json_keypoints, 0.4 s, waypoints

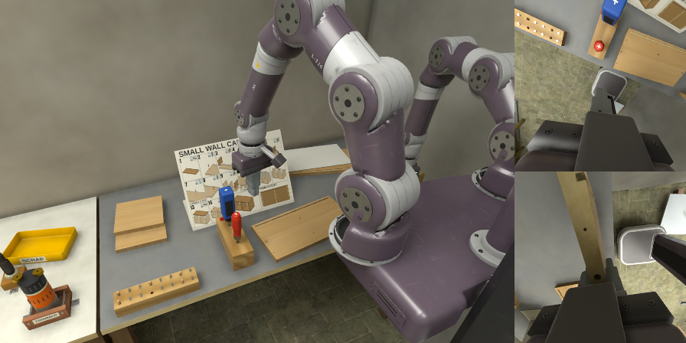R 400 -278 935, 0 0 -100, -100 -7 0, 22. L 386 279 1127, 0 0 -100, 21 -98 0, 0. Base. Camera -246 525 1659, 76 -31 -57, -39 -92 -2
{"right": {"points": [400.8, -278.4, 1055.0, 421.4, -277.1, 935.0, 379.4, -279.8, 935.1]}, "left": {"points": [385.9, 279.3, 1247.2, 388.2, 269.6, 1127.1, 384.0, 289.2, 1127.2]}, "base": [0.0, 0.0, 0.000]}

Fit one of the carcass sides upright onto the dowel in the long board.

{"right": {"points": [401.4, -274.6, 1096.4, 417.0, -274.4, 976.3, 385.2, -277.7, 976.5]}, "left": {"points": [385.5, 279.5, 1247.2, 387.8, 269.8, 1127.2, 383.6, 289.4, 1127.3]}, "base": [-0.1, 0.0, 0.000]}
